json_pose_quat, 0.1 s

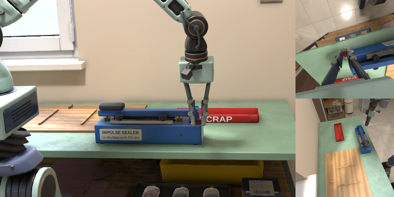R 289 -516 102, 15 0 -99, 1 100 0, 16. Base. Camera -1110 -613 504, 96 17 -23, 16 -99 -5
{"arm": {"position": [0.289, -0.516, 0.102], "rotation": [0.076, 0.006, 0.997, 0.000], "gripper": 0.016}, "base": [0.000, 0.000, 0.000]}

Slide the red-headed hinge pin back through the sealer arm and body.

{"arm": {"position": [0.290, -0.497, 0.110], "rotation": [0.089, 0.010, 0.996, 0.004], "gripper": 0.000}}
